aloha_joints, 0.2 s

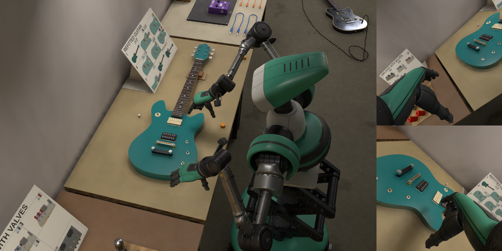R joints 140 39 -106 129 77 -73 86, 454 -36 138, 1 0 -100, 99 13 1, 71, tips 15 -12 123, 15 106 124, 6 44 75, -10 41 66, -22 39 60. L joints 0 70 73 128 92 -112 20, 337 415 259, 0 0 -100, -100 0 0, 96, tips 15 12 123, 21 -106 124, 4 -106 125, -13 -107 122, -28 -104 102. Torso joints 145. Base. Camera 50 1129 1400, 25 -63 -74, -94 -35 -3
[0.000, 1.215, 1.269, 2.230, 1.598, -1.963, 0.344, 1.00, 0.015, 0.012, 0.123, 0.021, -0.106, 0.124, 0.004, -0.106, 0.125, -0.013, -0.107, 0.122, -0.028, -0.104, 0.102, 2.437, 0.679, -1.852, 2.255, 1.339, -1.282, 1.500, 0.74, 0.015, -0.012, 0.123, 0.015, 0.106, 0.124, 0.006, 0.044, 0.075, -0.010, 0.041, 0.066, -0.022, 0.039, 0.060, 0.145, 0.000, 0.000, 0.000]

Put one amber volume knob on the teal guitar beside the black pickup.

[-0.001, 1.214, 1.268, 2.229, 1.597, -1.962, 0.342, 1.00, 0.015, 0.012, 0.123, 0.021, -0.106, 0.124, 0.004, -0.106, 0.125, -0.013, -0.107, 0.122, -0.028, -0.104, 0.102, 2.436, 0.677, -1.852, 2.253, 1.339, -1.283, 1.500, 0.74, 0.015, -0.012, 0.123, 0.015, 0.106, 0.124, 0.006, 0.044, 0.074, -0.010, 0.041, 0.065, -0.021, 0.039, 0.060, 0.145, -0.017, 0.001, -0.103]
